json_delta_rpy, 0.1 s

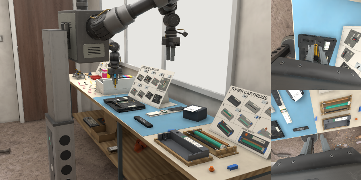R 448 -291 1241, 0 0 -100, -1 -100 0, 30. L 454 456 957, 0 0 -100, 99 -14 0, 14. Base. Camera -498 -1609 1457, 47 85 -24, 88 -48 0

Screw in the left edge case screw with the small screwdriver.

{"left": {"position": {"x": 0.9, "y": -0.4, "z": 0.0}, "rotation": {"roll": 0.0, "pitch": 0.1, "yaw": -12.0}, "grip": 0.00}}
